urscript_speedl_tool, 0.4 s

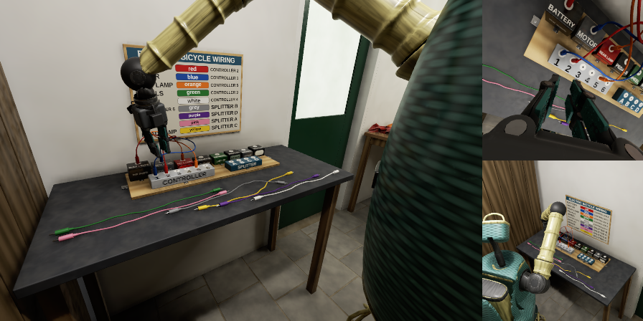R -262 233 672, 6 97 22, 69 -20 70, 22. Base. Camera 408, 1 37 93, 100 -3 0

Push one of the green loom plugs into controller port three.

speedl(in_tool([-0.081, 0.040, -0.032, -0.23, -0.39, -0.52]), a=5)
rq_move(187)
set_base([0.000, 0.000, 0.000])
